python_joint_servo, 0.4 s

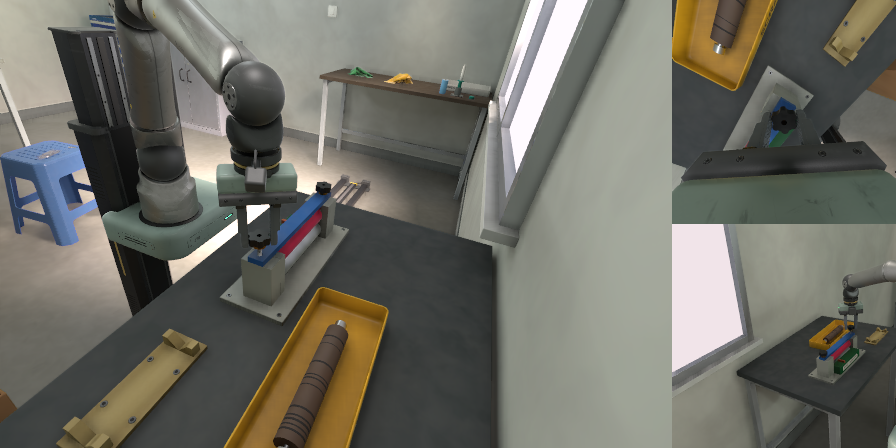R joints 42 17 18 94 -5 70 -151, 480 -229 945, 0 0 -100, -79 -61 0, 35. Torso joints 353. Camera 738 -616 1270, -27 80 -53, 92 37 10
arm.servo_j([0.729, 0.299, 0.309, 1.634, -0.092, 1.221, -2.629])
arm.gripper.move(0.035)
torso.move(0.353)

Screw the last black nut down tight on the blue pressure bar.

arm.servo_j([0.728, 0.303, 0.308, 1.643, -0.093, 1.208, -2.628])
arm.gripper.move(0.000)
